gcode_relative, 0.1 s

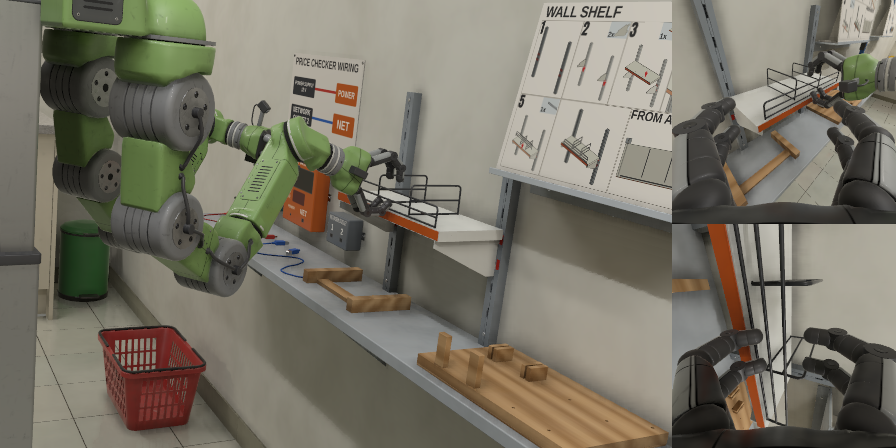R 653 -20 275, 93 -8 -36, 36 -3 93, 40, tips 18 -28 131, 18 28 131, -18 28 131, -18 -28 130. L 574 199 309, 65 -75 -16, -76 -65 0, 110, tips 18 63 147, 18 -62 147, -18 -63 147, -18 63 147. Base. Camera -355 -1300 523, 55 81 -20, 83 -54 11

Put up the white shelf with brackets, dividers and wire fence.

T1 G91 G1 X-7.0 Y-0.1 Z2.0 A0.0 B0.0 C0.0 S40.0
T2 G91 G1 X0.0 Y0.0 Z0.0 A0.0 B0.0 C0.0 S109.8
